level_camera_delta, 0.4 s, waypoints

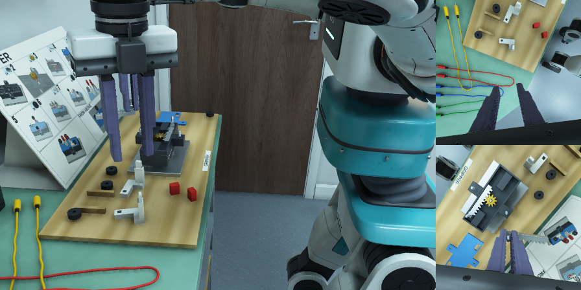R -196 335 860, -1 100 1, -91 0 -42, 9. L -117 259 496, 0 100 0, 90 0 44, 34. Base. Camera 469, 1 45 89, 100 -3 0

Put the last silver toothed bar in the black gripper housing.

R522474460499590500491 L500500500500501500500 B500500500
